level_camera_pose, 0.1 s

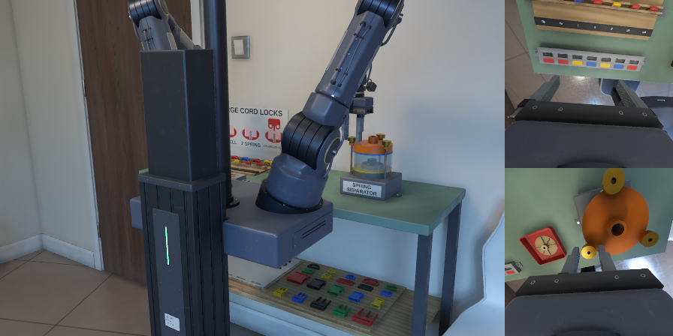R 296 268 1437, 0 100 0, 72 0 -69, 36. L -210 245 1687, 0 100 0, 81 0 -58, 110. Base. Camera 442, 0 24 97, 100 2 0
R574567609500600500572500431036 L448561672500600500581500442110 B500500500

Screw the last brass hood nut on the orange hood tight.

R574567609500600500596500471036
